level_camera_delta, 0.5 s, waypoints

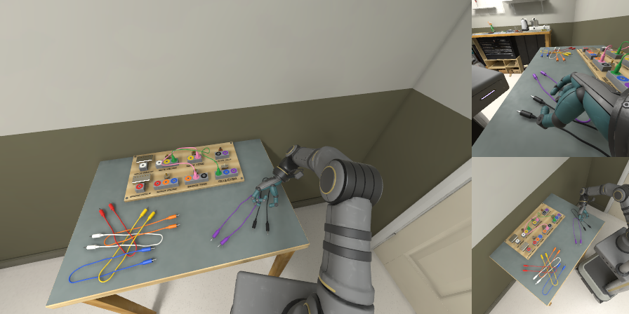R 100 604 346, -6 68 -73, -100 0 8, 16, tips 14 19 91, 14 60 91, 5 36 63. Base. Camera 654, 0 71 70, 100 0 0

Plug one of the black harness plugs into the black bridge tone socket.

R507517493499500500501t500500500i500500500m500501499 B500500500
